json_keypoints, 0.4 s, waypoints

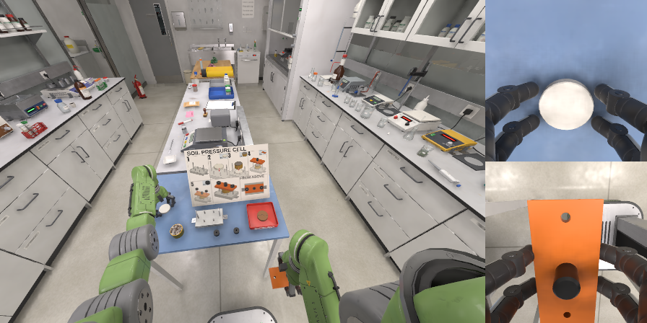R 239 -191 75, 0 0 -100, -100 0 0, 53, tips 19 -34 146, 18 35 146, -18 35 146, -18 -34 146. L 612 338 16, -1 0 -100, 70 -71 0, 52, tips 18 34 147, 18 -34 147, -18 -35 147, -18 34 147. Base. Camera 115 -10 763, 73 -9 -68, -12 -99 0
{"right": {"points": [239.3, -191.0, 194.8, 275.5, -190.9, 74.7, 202.5, -191.1, 74.8], "thumb": [18.8, -33.9, 145.5], "index": [18.4, 35.1, 145.9], "middle": [-18.4, 34.7, 145.9], "ring": [-18.4, -34.3, 145.9]}, "left": {"points": [612.8, 337.8, 135.5, 637.6, 312.0, 15.4, 586.7, 363.5, 15.6], "thumb": [18.1, 34.4, 146.7], "index": [18.4, -34.1, 146.9], "middle": [-18.4, -34.8, 146.6], "ring": [-18.4, 34.5, 146.8]}, "base": [0.0, 0.0, 0.000]}

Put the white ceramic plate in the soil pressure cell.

{"right": {"points": [239.0, -191.2, 195.0, 267.8, -191.1, 75.0, 209.8, -191.2, 75.1], "thumb": [18.8, -3.0, 135.6], "index": [17.4, -10.0, 127.0], "middle": [-19.4, -11.2, 125.9], "ring": [-19.4, 10.8, 125.9]}, "left": {"points": [612.4, 337.5, 132.5, 632.8, 317.1, 12.6, 592.4, 357.9, 12.5], "thumb": [18.1, 26.5, 146.7], "index": [18.4, -26.8, 146.8], "middle": [-18.4, -26.9, 146.6], "ring": [-18.4, 27.1, 146.7]}, "base": [0.1, 0.0, 0.000]}
